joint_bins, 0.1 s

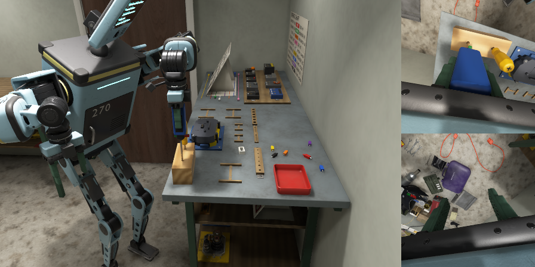R joints 126 84 -92 131 -83 96 -123, 352 -376 144, 1 0 -100, 17 99 0, 70. L joints 137 -1 -101 66 -65 90 -84, 525 -47 228, 0 0 -100, -52 86 0, 42. Torso joints 422. Base. Camera 1135 -778 650, -52 73 -44, 83 56 -4

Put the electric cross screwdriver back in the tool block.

128 128 128 128 128 128 128 162 126 128 127 129 126 126 129 74 128 128 128 128
